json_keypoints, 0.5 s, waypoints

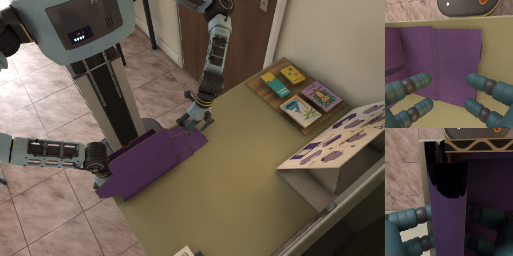R 398 -188 -14, 0 1 -100, -1 100 1, 3, tips 19 -10 107, 19 9 106, -19 9 106, -19 -10 107. L 398 143 28, 0 -40 -92, 0 92 -40, 39, tips 19 27 112, 19 -27 112, -19 -27 112, -19 28 112. Base. Camera 901 -170 938, -47 29 -83, 59 81 -5
{"right": {"points": [397.8, -189.3, 106.2, 398.2, -199.5, -13.9, 398.0, -176.4, -13.7], "thumb": [18.6, -10.1, 106.9], "index": [18.6, 9.2, 106.0], "middle": [-18.6, 9.4, 106.2], "ring": [-18.6, -9.7, 107.0]}, "left": {"points": [397.2, 190.5, 138.5, 397.5, 169.8, 16.7, 397.6, 116.1, 39.9], "thumb": [18.5, 27.4, 112.2], "index": [18.6, -27.3, 111.6], "middle": [-18.6, -27.4, 111.9], "ring": [-18.6, 27.9, 112.2]}, "base": [0.0, 0.0, 0.000]}

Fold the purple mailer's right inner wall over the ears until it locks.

{"right": {"points": [399.3, -188.8, 99.9, 398.9, -198.8, -20.1, 398.8, -178.8, -20.1], "thumb": [18.6, -1.9, 100.6], "index": [18.6, -3.9, 94.0], "middle": [-18.6, -4.6, 93.1], "ring": [-18.6, 3.3, 95.7]}, "left": {"points": [398.2, 206.3, 122.5, 398.4, 182.6, 1.3, 398.5, 129.0, 26.1], "thumb": [18.5, 27.3, 112.1], "index": [18.6, -27.6, 111.7], "middle": [-18.6, -28.0, 111.4], "ring": [-18.6, 27.8, 112.3]}, "base": [0.0, 0.1, 0.000]}
